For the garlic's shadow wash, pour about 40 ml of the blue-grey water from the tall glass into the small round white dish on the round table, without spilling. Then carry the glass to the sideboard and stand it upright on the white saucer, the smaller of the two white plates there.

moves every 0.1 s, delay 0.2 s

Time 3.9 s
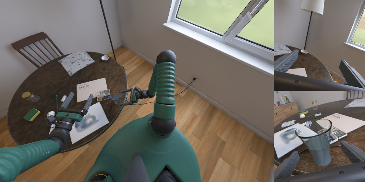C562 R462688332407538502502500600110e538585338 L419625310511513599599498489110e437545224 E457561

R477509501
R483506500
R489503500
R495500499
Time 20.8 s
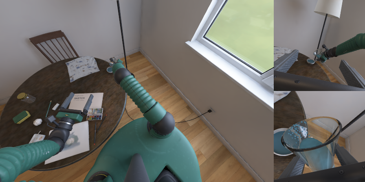C562 R447691436477564573549443565072e482602324 L419625309511512599599498489110e438545223 E457561

hold
hold
hold
hold
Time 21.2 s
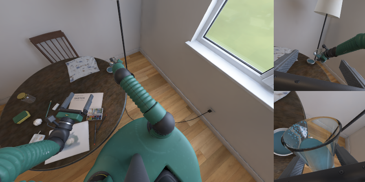C562 R447691436477564573549443565072e482602324 L419625309511513599599498489110e438545223 E457561

hold
hold
hold
hold
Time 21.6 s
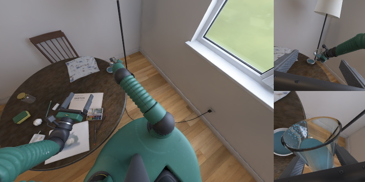C562 R447691436477564573549442565072e482602324 L419625309511512599599498489110e438545223 E457561

hold
hold
R500495498500500502500
R500493498500500504500
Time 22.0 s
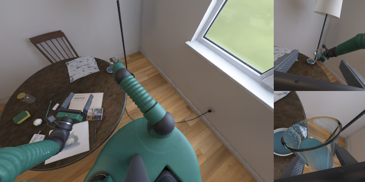C562 R447691436477564573549442565072e482602324 L419625309511513599599498489110e438545223 E457561

R500491497499500507500
R500489496498500510500
R500486496498500513500
R500483493498500515500
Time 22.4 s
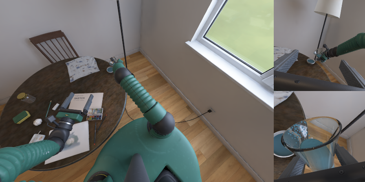C562 R447690436473563573553446566072e482600325 L419625309511512599599498489110e438545223 E457561

R500482485498500516500
R501480476497500517500
R502478464497500517500
R503478454497500517500
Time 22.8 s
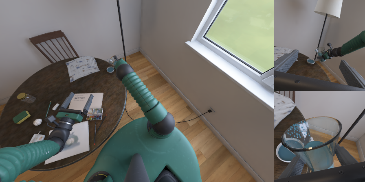C562 R447685433460558571563461567072e485594325 L419625309511513599599498489110e438545223 E457561

R502478448498498515500
R501478446498496514500
R500480445497493511500
R499481444497490508500
